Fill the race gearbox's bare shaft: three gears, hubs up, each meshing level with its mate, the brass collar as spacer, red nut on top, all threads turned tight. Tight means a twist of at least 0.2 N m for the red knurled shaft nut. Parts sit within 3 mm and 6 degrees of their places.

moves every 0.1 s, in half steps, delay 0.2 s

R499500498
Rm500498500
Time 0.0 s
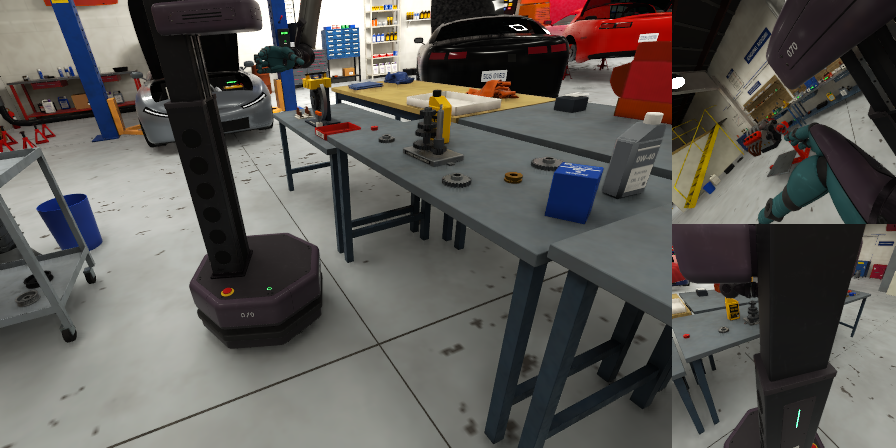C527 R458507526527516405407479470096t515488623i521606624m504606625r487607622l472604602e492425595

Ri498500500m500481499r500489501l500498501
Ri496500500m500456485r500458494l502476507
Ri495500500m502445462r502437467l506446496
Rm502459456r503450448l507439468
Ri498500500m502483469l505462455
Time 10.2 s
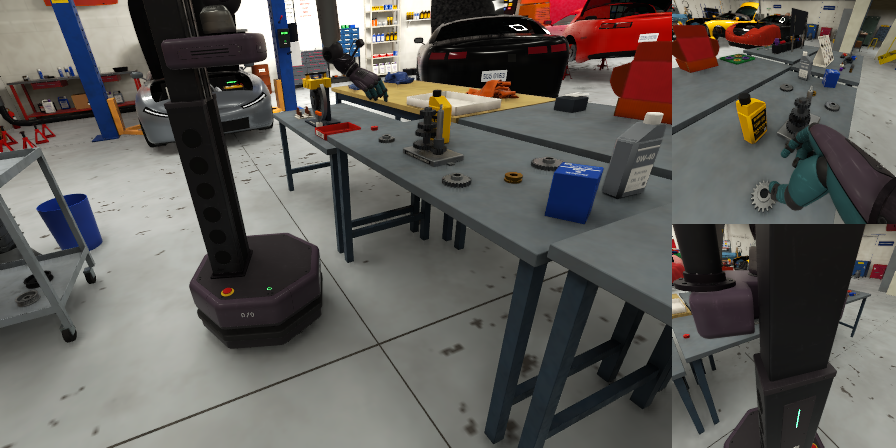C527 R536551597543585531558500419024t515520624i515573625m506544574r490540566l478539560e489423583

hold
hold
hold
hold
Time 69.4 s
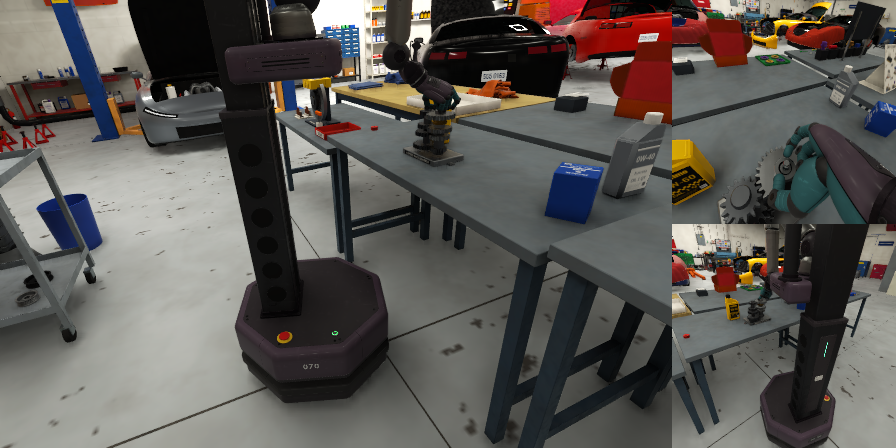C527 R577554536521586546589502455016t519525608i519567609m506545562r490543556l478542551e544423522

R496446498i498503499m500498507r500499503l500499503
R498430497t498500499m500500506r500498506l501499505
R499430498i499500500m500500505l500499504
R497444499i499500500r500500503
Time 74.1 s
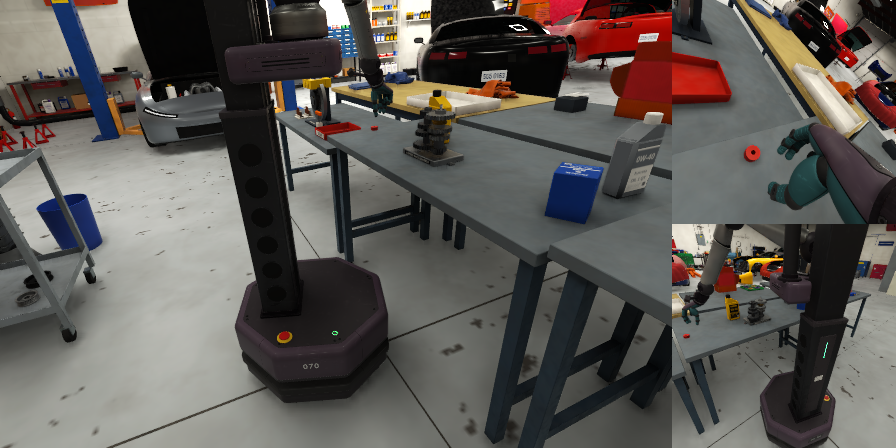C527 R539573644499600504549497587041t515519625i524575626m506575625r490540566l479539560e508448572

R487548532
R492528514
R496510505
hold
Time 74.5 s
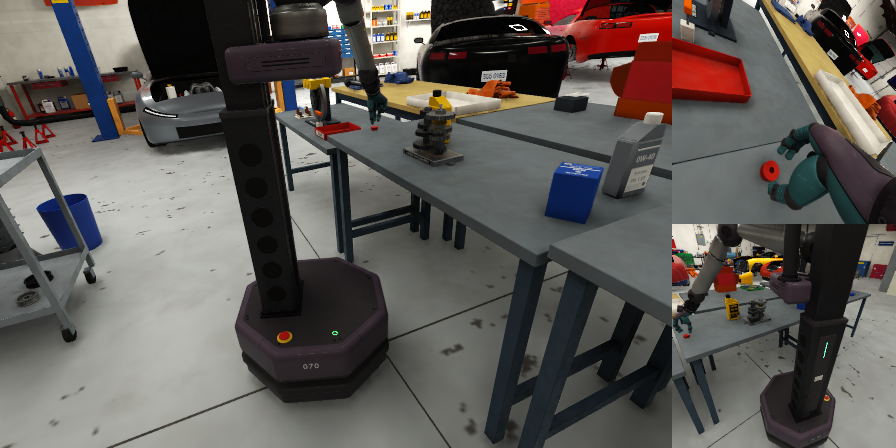C527 R535583654500600500539500592041t515519625i524575626m506575625r490540566l479539560e506462576

hold
hold
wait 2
R499498498500498500500
R498498497
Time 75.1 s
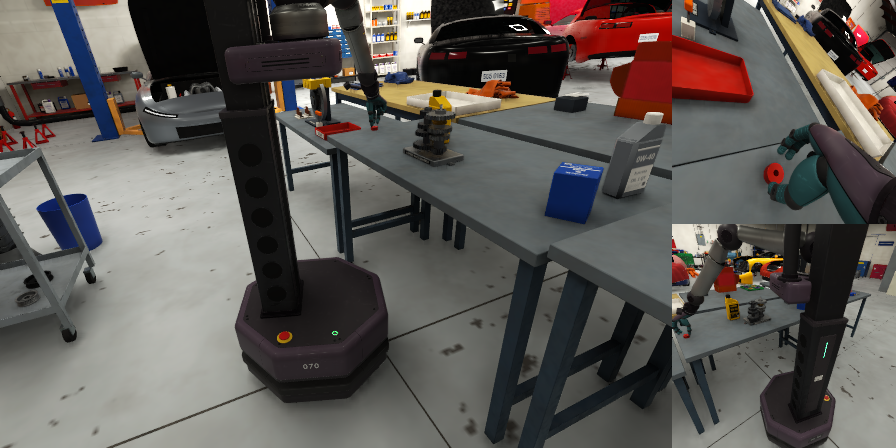C527 R535585655500600500539500592041t515519625i524575626m506575625r490540566l479539560e505464576

R499506494
R498516489
R499522491
R499522494t500506500i500494500m500495500
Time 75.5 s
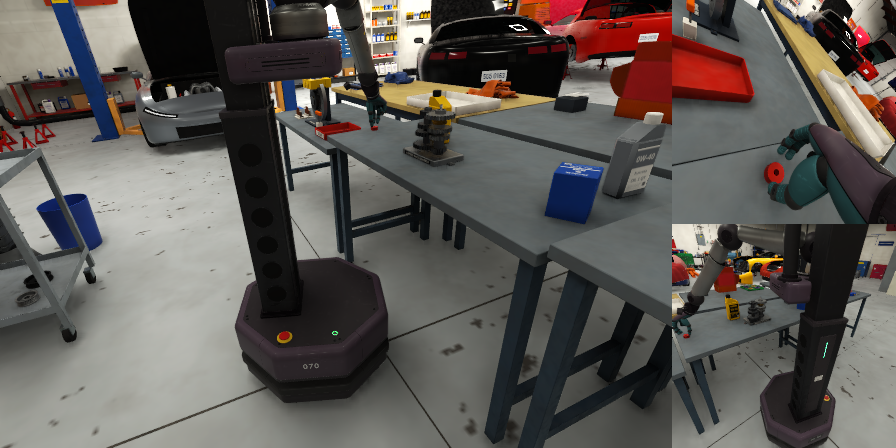C527 R535585655500600500538500592041t515519625i524575626m506575625r490540566l479539560e506464576

R500516496
R498510497t500506500i500494500m500495500
Rt500505500i500494500m500495500
R499500498t500505500i500494500m500495500
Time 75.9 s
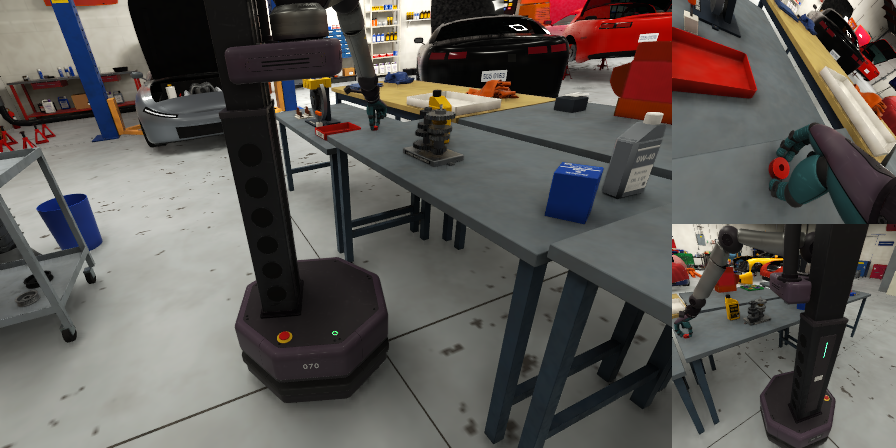C527 R535589654500600500538500592032t515524625i524570626m506571625r490540566l479539560e507467576

Rt500505500i500494500m500495500
Rt500505499i499498499m500499499
Rt501510497i499497498m500497498r500500498l500500498
Rt501515496i499495498m500495498r500500497l501500497
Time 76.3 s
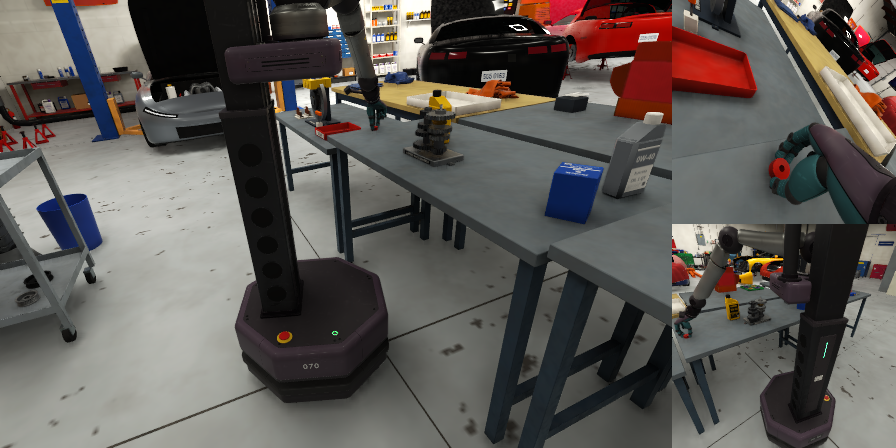C527 R535589654500600500538500592026t515525625i524565626m506567626r490540566l479539560e507468576

Ri499493498m500494498
Rr500500497l501501497
Rm500493498r500500497
Rl500500498
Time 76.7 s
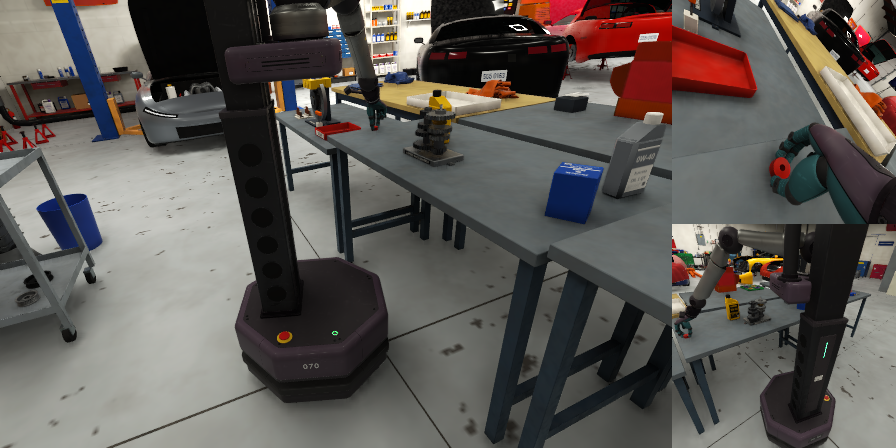C527 R535589654500600500538500592024t515527624i524566625m506567625r490540563l479539557e507468576

R499492498r500500497l500500498
R499484498
R499462498m500494498r500501497l500501498
R501436494
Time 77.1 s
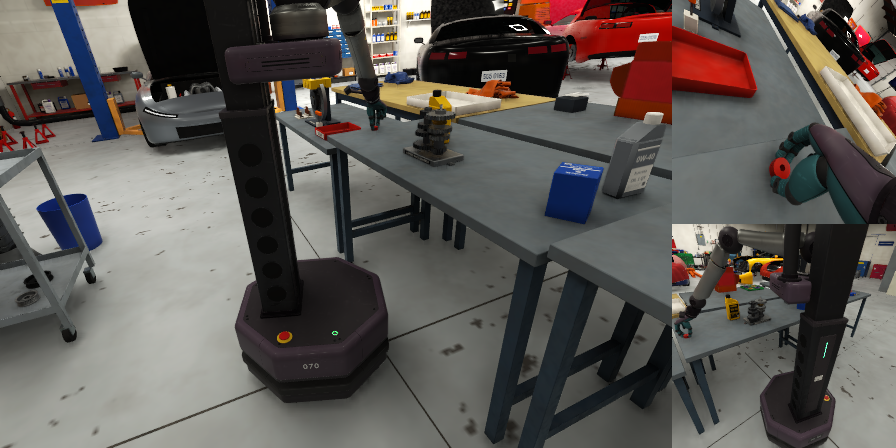C527 R535589654500600500538500592024t515527624i524566625m506567625r491540560l479540554e507468576

R508416474500504500500
R520410441500510500500r499501499l500501499
R529414407500516500500
R537424385500520500500
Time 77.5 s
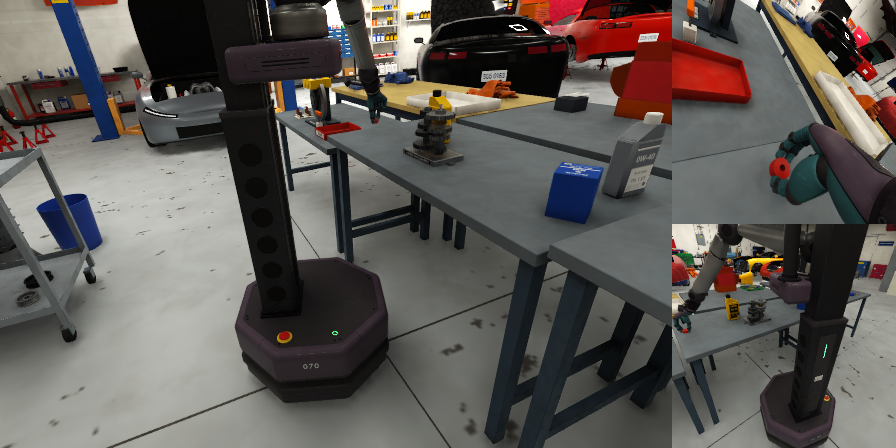C527 R536579652500600500539500592024t515527624i524566625m506567625r491541557l479541552e507460575

R539430377498520501500r500501499l500500499
R540434374498520501500
R540436374498520501500
R540436374500522500500
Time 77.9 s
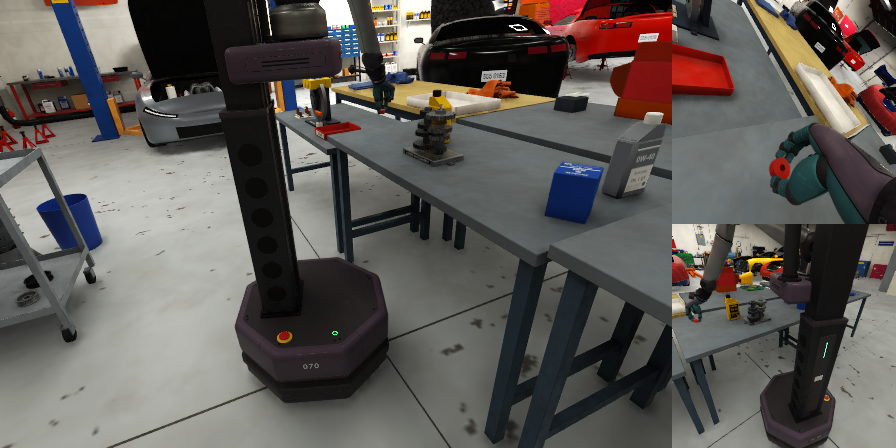C527 R542567635500600500549500587024t515527624i524566625m506567625r490542556l478542551e510441569

R540436374500522500500
R541436373500522500500
R541436373498520501500
R541436373498520501500
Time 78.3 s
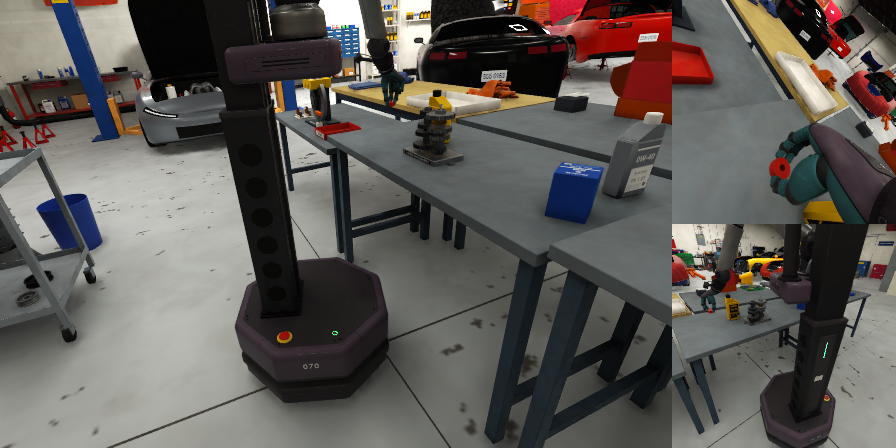C527 R549556614500600501559499581024t515527624i524566625m506567625r490542556l478541551e515426559

R540438374498520501500
R539442373500522500500
R541452369500522500500
R543464365500520500500
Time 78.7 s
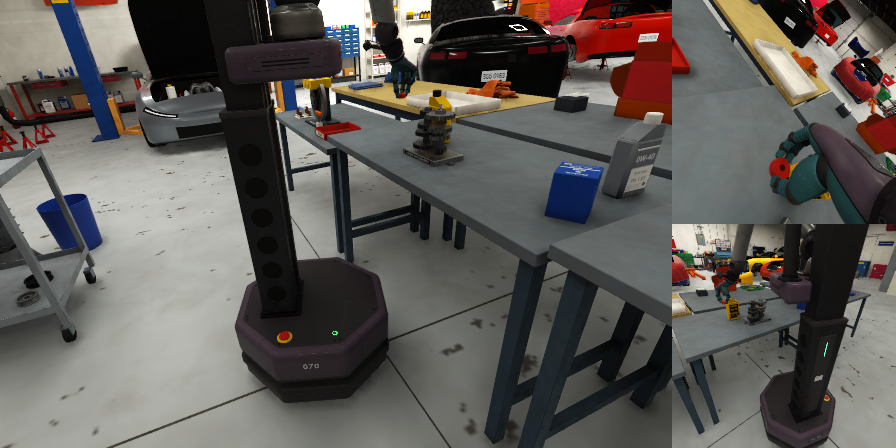C527 R556546594500600500568500573024t515527624i524566625m506567625r490542556l478541551e519414546

R545480364500518500500
R546492361500518500500
R544500362500518500500
R545502359497518499500
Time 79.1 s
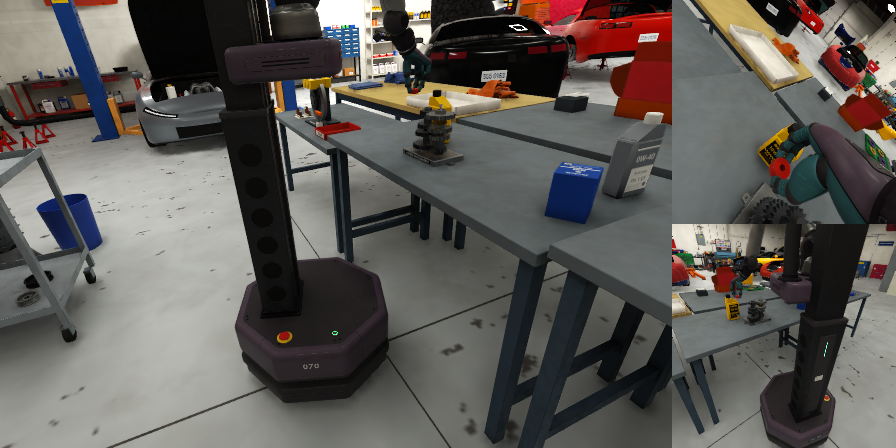C527 R563540572500600501576500565024t515527624i524566625m506567625r490542556l478541551e523406531

R542504366497516499500
R541506373498516501500
R536508391500514500500t502513497r500501500
R528508412500510500500
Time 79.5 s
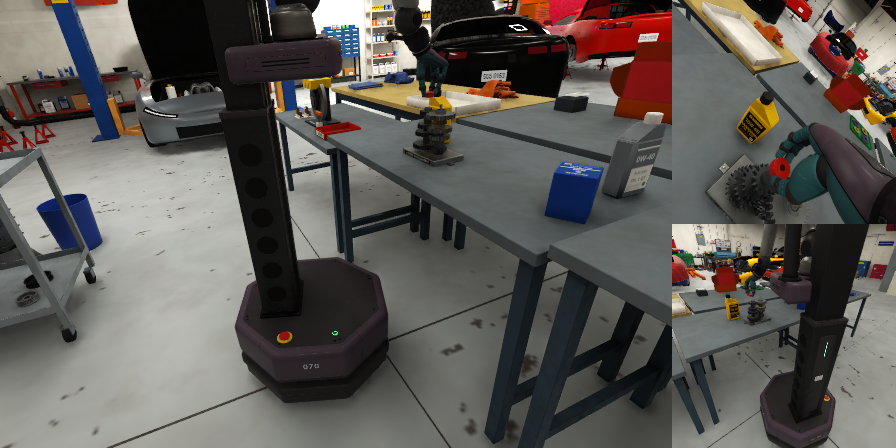C527 R571541550500600500582500557024t515527624i524566625m506567625r490542556l478541551e530405517

R517506440
hold
hold
hold
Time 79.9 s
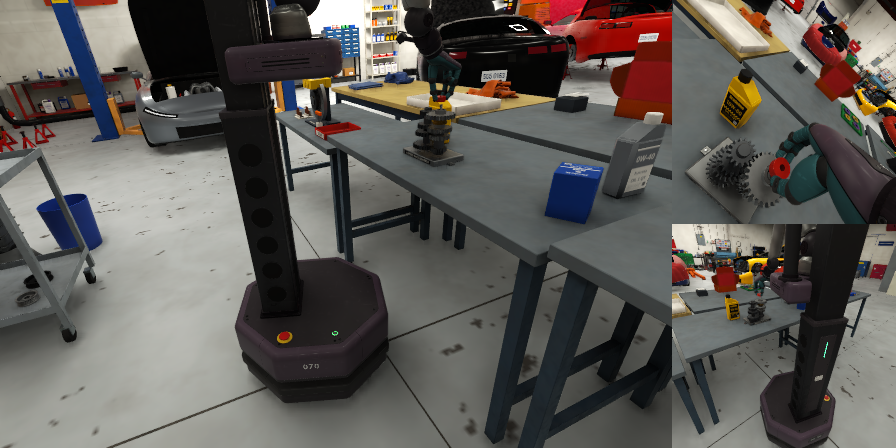C527 R575542536500600500585500553024t516527625i524566625m506567625r490543556l478541551e534406506

hold
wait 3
R501506497
R503512498
R503516498
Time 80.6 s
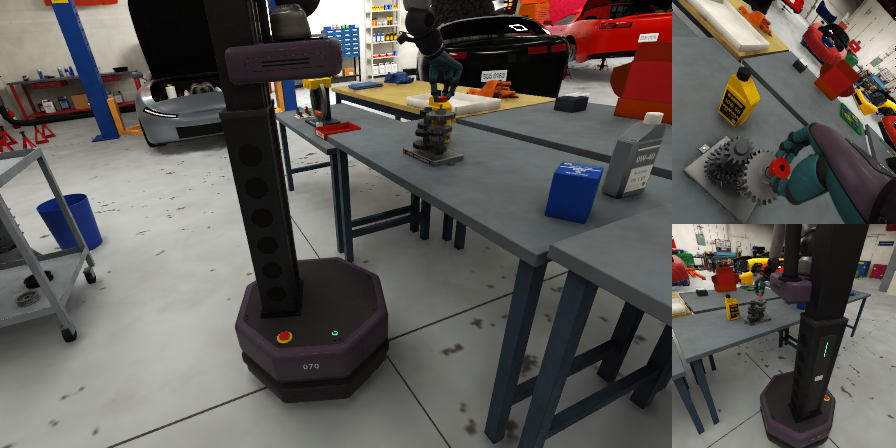C527 R576543535500600500585500553024t516527625i524566625m506567625r490543556l478541551e535406504

R503514498
R499514498
R499514498
R499520498
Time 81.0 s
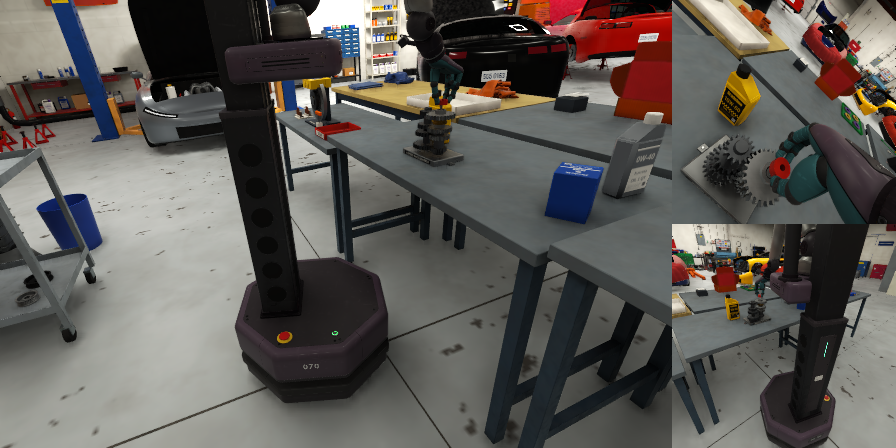C527 R577545535500600500585500553024t516527625i524566625m506567625r490543556l478541551e537408505

R496522498
R496520498
hold
Rt499511497i499494499m500494498
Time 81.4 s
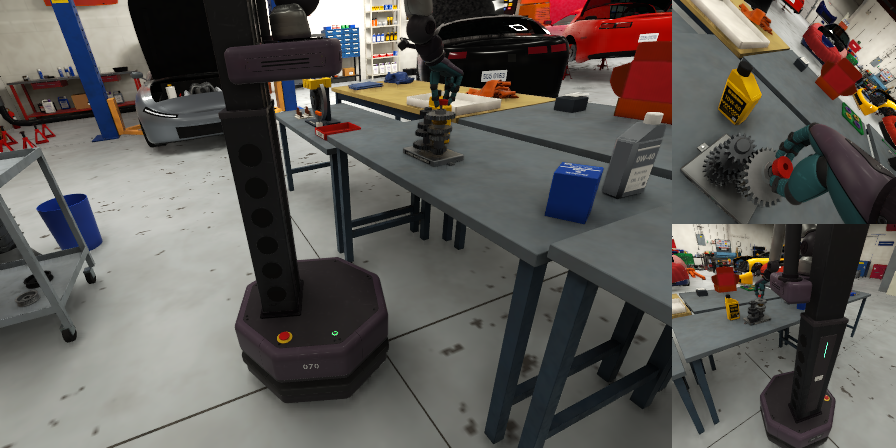C527 R577547535500600500585500553024t517527625i524565625m506567625r490543556l478541551e538409505

Rt499507498i500497500
hold
Rt500507498i500498500m500498500
Rt500507498i500498500m500497500
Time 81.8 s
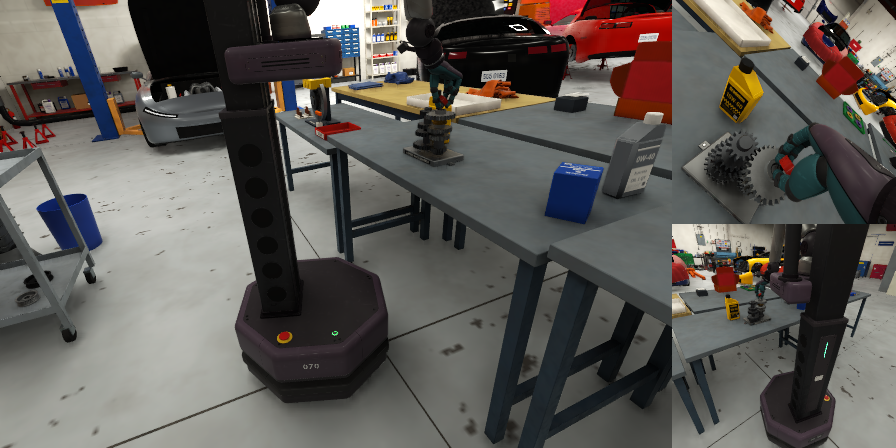C527 R576549535500600500585500553008t516536623i523558624m506561623r490543556l478541551e539411506

Rt500508498
Ri500498500
Rt500509498i500498500m500498500
Ri500498499
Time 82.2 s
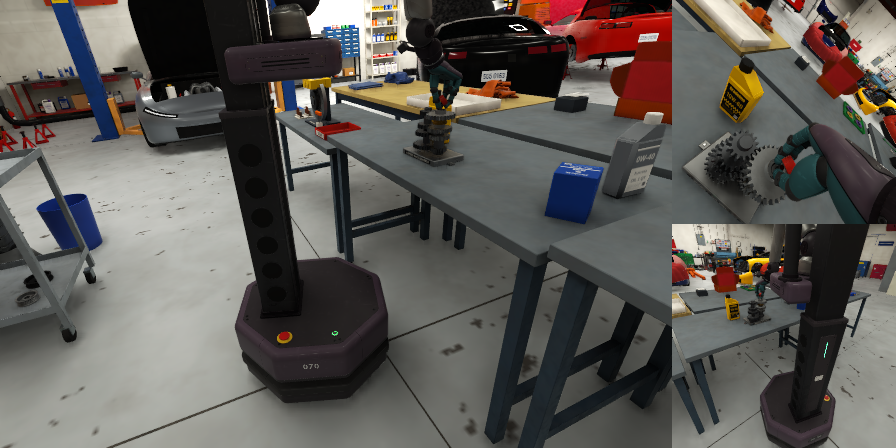C527 R576549535500600500585501553006t516537623i523556624m506559624r490543556l478541551e539411506

R504496500494504499500t500509497i500498499m500498499
R506492499480510498500t500510497m500497499
R506488499469514496500t500505499m500499500
R507486500465518493500t499500500i500499500m500501501
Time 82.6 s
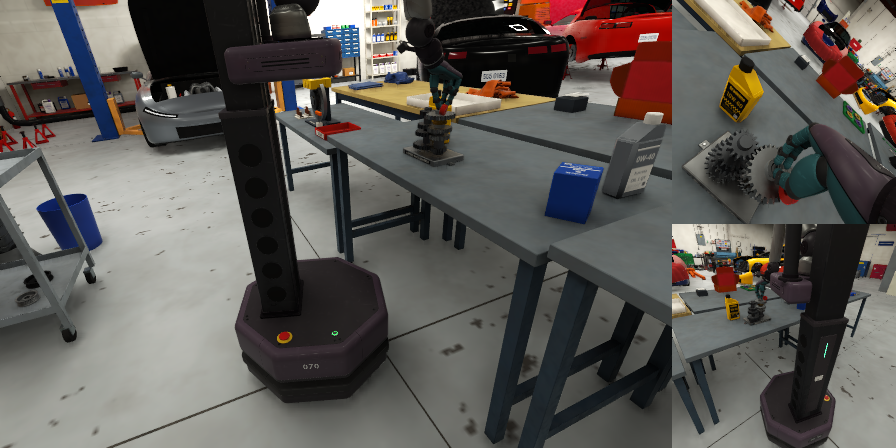C527 R576549535499600498586501552003t517538623i523555624m506557623r490543556l478541551e539411507

R506486501470516493500t500498500i500501500m500504501
Rt500498499i500502500
R500492500491504496500t500500499
hold
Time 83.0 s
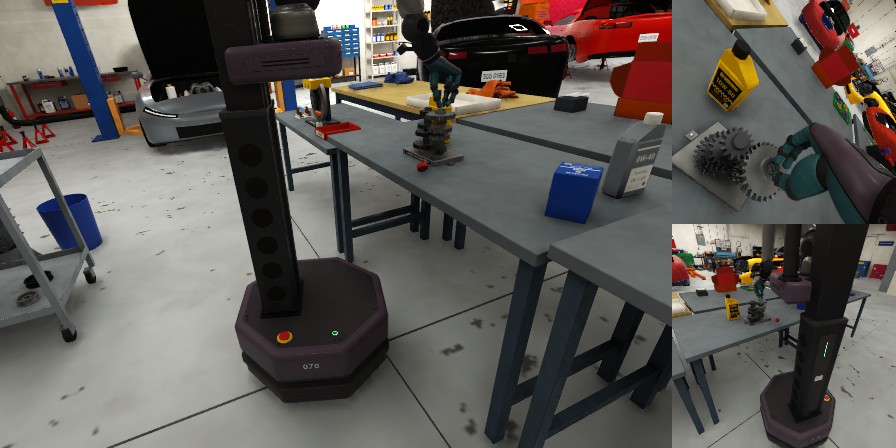C527 R577547534501598480590508543008t516534624i524556624m506559624r490543556l478541551e530409527

hold
hold
hold
hold
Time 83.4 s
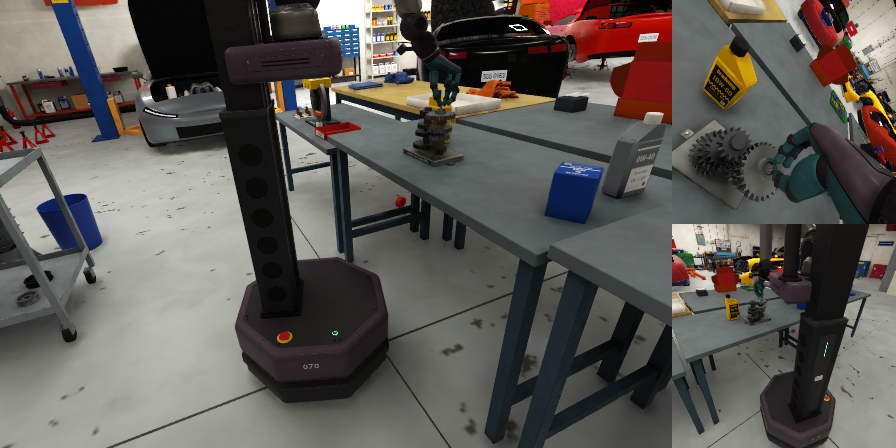C527 R577547534502598478590508542009t516535623i524558624m506560624r490543556l478541551e527409532

hold
hold
Rt500499500i500502500m500501500r500499502l500499502
Rt499498501i500503501m500502501r500497504l500499503
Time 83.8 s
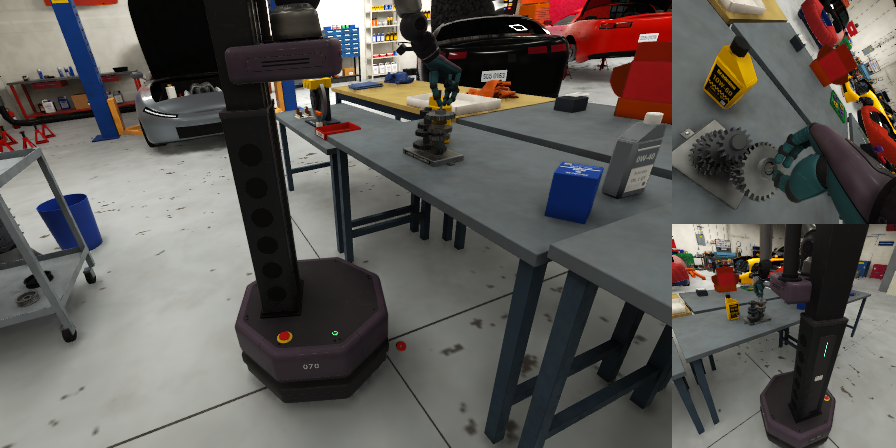C527 R577547534502598478590508542009t516535623i524558624m506560624r490543556l478541551e526409532

Rt499497501i500504501m500502501r500498507l501497504
Ri500503501m500502501l501499505
Rr500500504
Rl500500503
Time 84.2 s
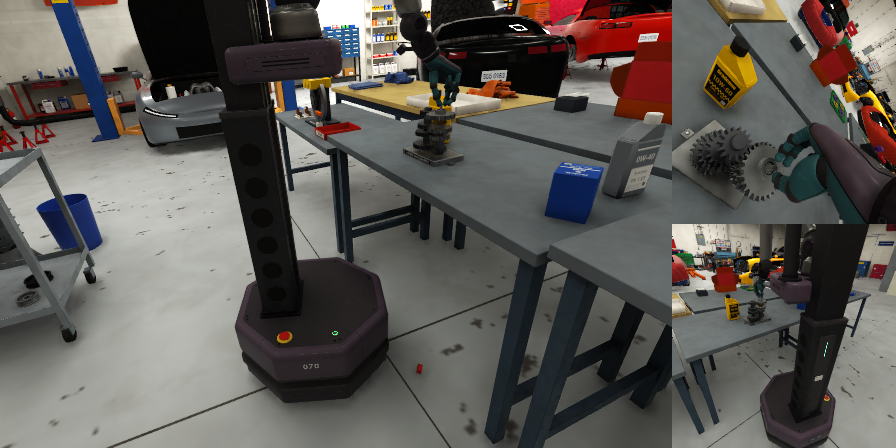C527 R577547534502598478590508542014t515532624i524561625m506562625r490540562l478539555e526409532

Rt500499500i500501500r500500502
Rl500500502
hold
hold
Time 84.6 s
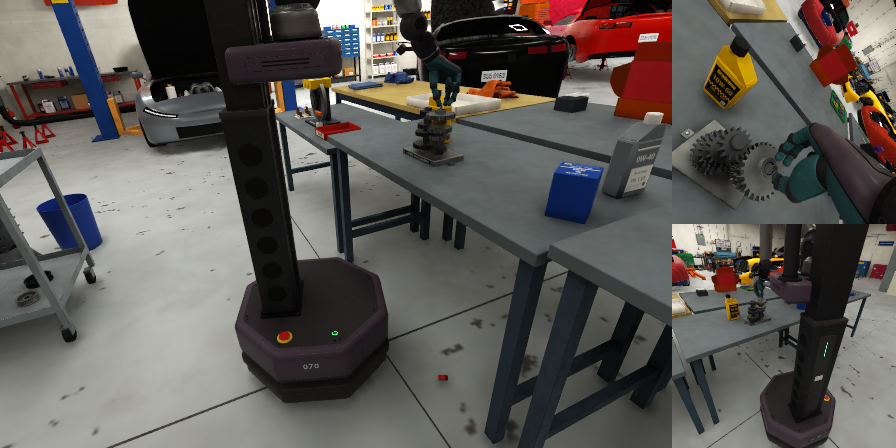C527 R577547534502598478590508542016t515531624i524562625m506563625r490541565l478539558e526409532

hold
hold
hold
hold
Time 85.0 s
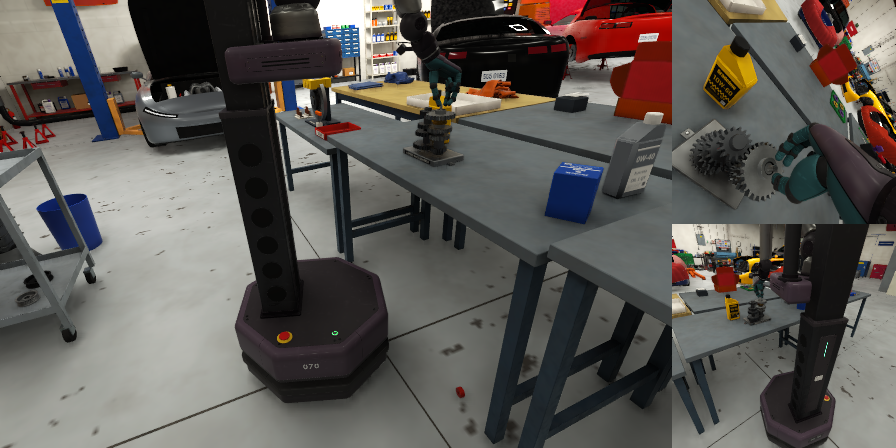C527 R577547534502598478590508542017t515531624i524563625m506563625r490541565l478539559e526409532

hold
hold
hold
hold
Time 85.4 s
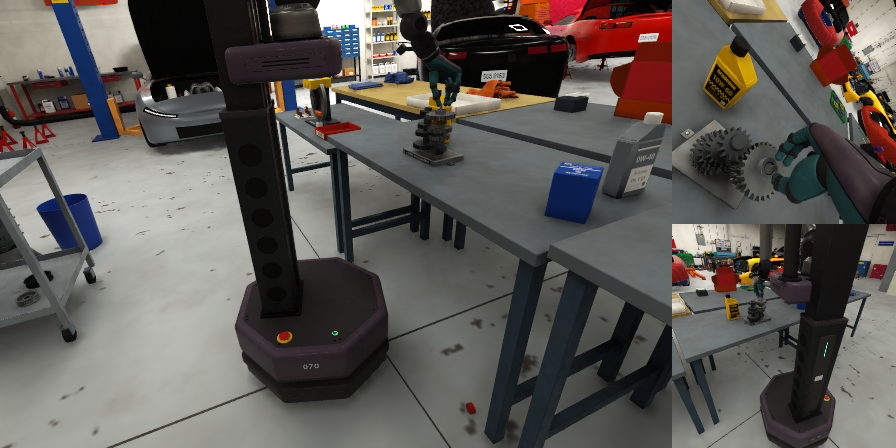C527 R577547534502598478590508542017t515531624i524563625m506563625r490541565l478539559e526409532

hold
hold
hold
hold
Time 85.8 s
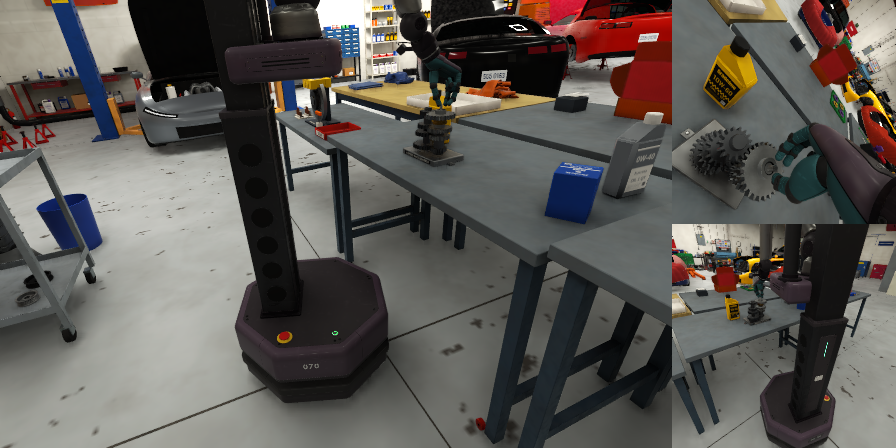C527 R577547534502598478590508542017t515531624i524563625m506563625r490541565l478539559e526409532

R498482497t500488500i500511500m500512500
R496462498502502499500
R488436496509504499500i500509500
R480420494517506501500
R470414490527508502500
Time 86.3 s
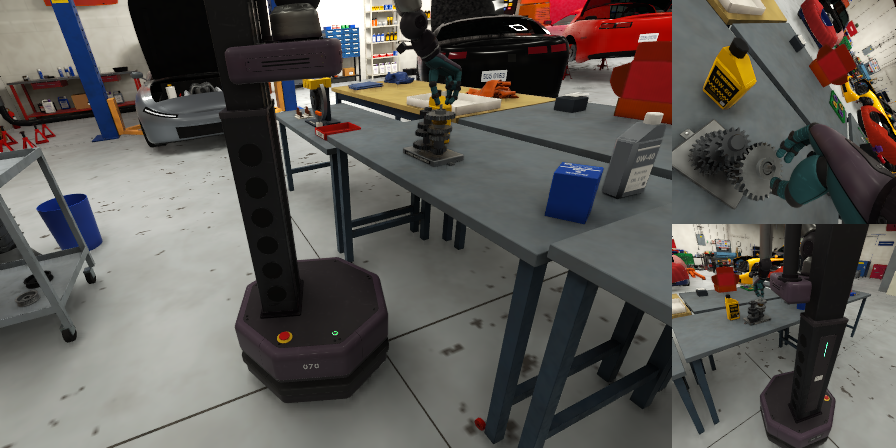C527 R577545534502598478590508542034t515523624i524571625m506572625r490541565l478539559e525408531

R467420485530510503500
R469434488529508501500
R476452491522506501500
R485470495
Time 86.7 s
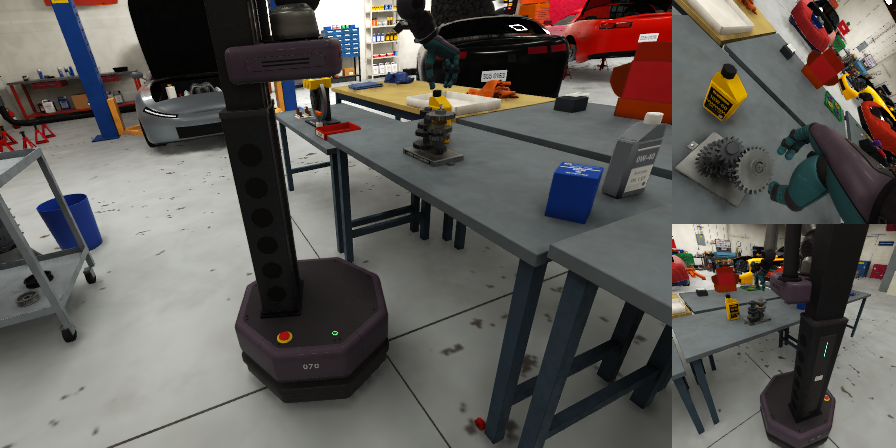C527 R573532534501599490592503539040t515519624i524574625m506575625r490541565l478539559e518397517

R493486497507502500500
hold
hold
hold
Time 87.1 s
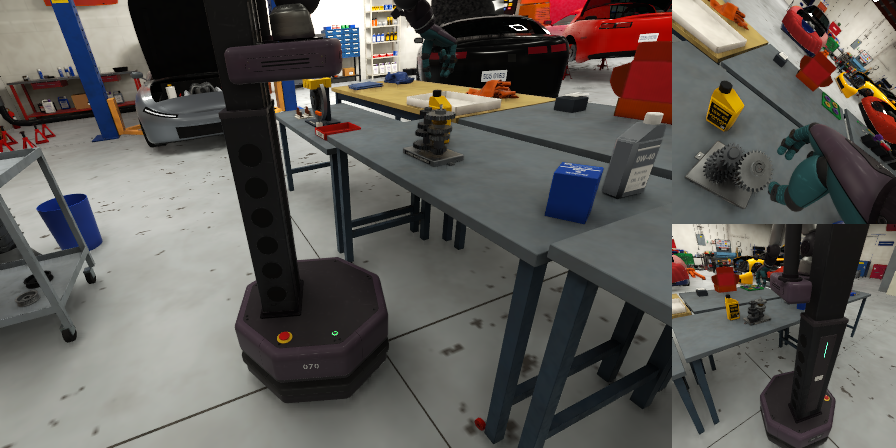C527 R571525533500600499593500537040t515519624i524574625m506575625r490541565l478539559e514392507

hold
B496498500
B488495500
B478492500
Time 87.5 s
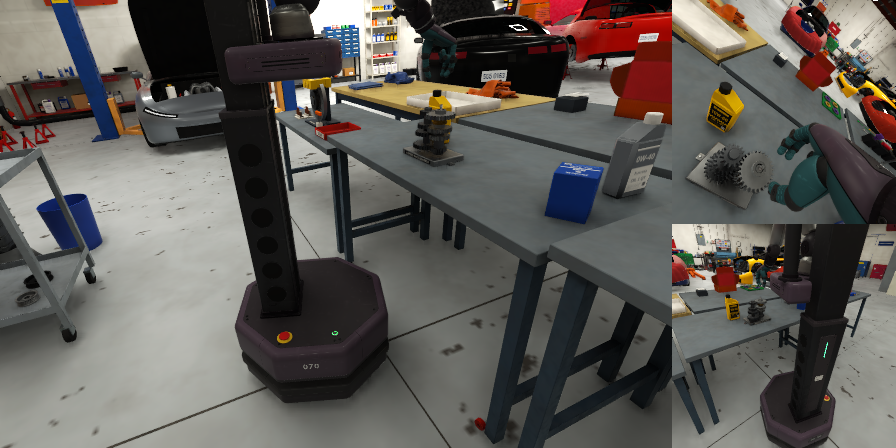C527 R571526533500600500593500536040t515519624i524574625m506575625r490541565l478539559e515392506

B469488499
B461485499
B453482499
B447480499
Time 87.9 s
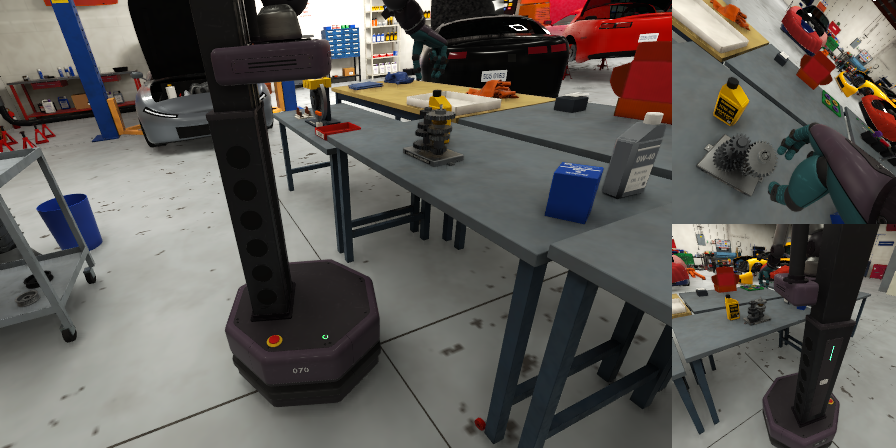C527 R561526529500600500593500536040t515519624i524574625m506575625r490541565l478539559e507392503

B442477499
B437476499
B434475499
B431474499
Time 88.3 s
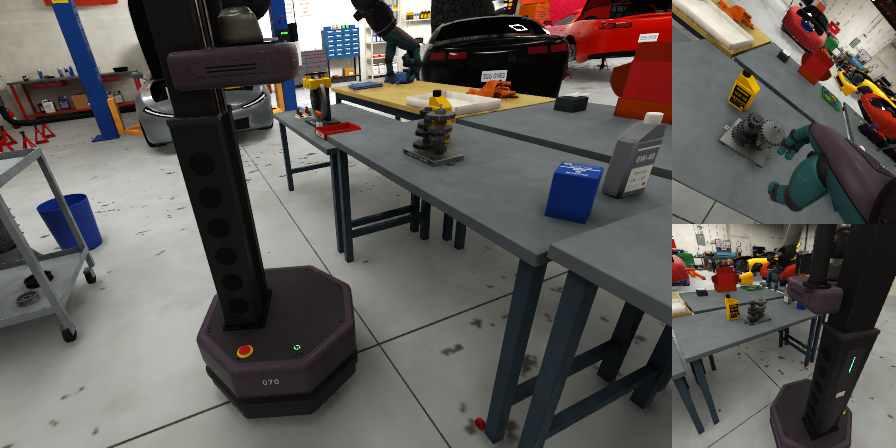C527 R539526520500600500593500536040t515519624i524574625m506575625r490541565l478539559e487392495

R497498499 B431473499
B431473499
B433474499
B436475499
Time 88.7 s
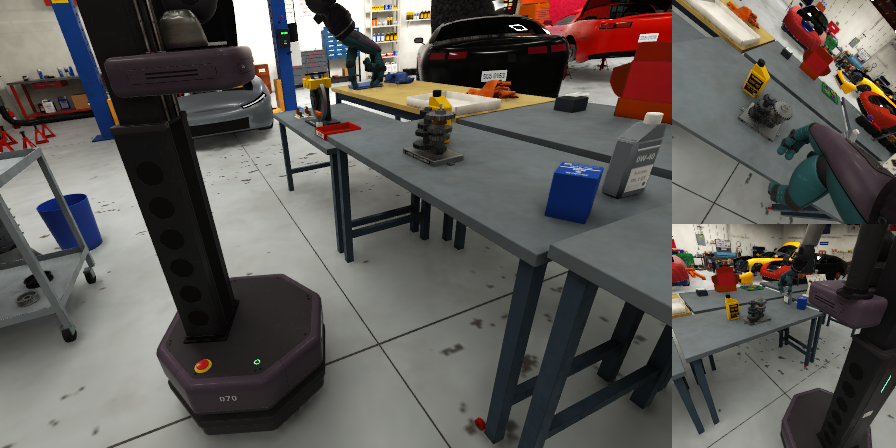C527 R512525508500600500593500536040t515519624i524574625m506575625r490541565l478539559e459392483

B440477499
B445479499
B451481499
B458484499
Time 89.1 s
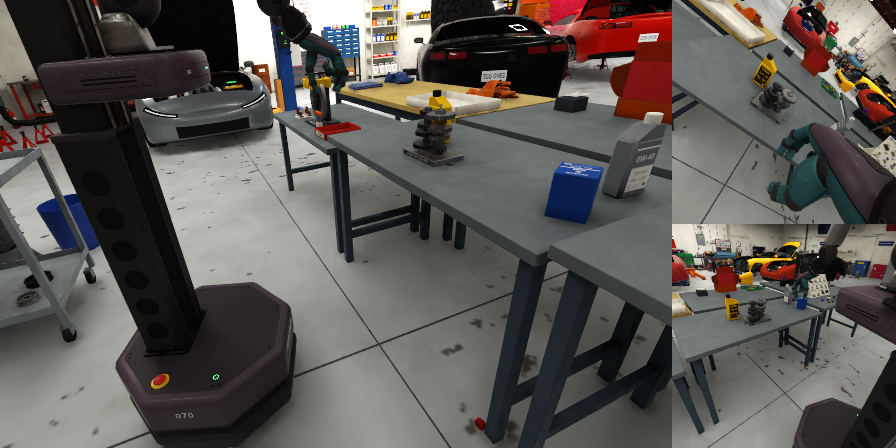C527 R486525497500600500593499535040t515519624i524574625m506575625r490541565l478539559e433392472

B466487499
B475490499
B484494500
B492497500
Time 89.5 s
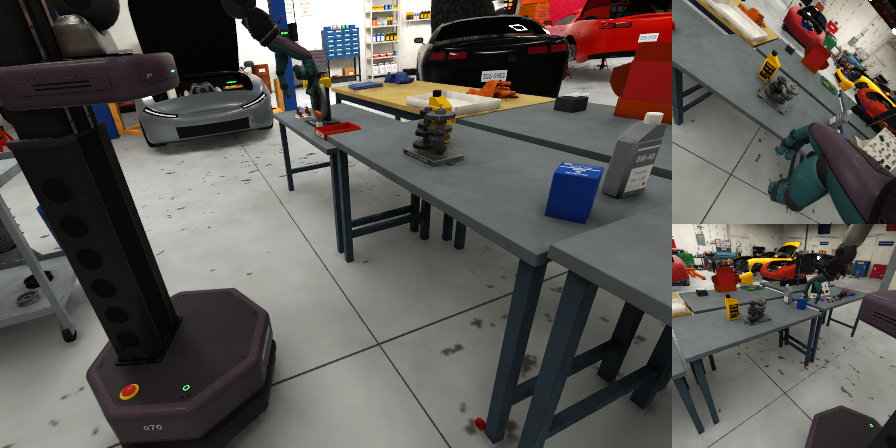C527 R470525490501600500594499535040t515519624i524574625m506575625r490541565l478539559e415392465

hold
hold
hold
hold
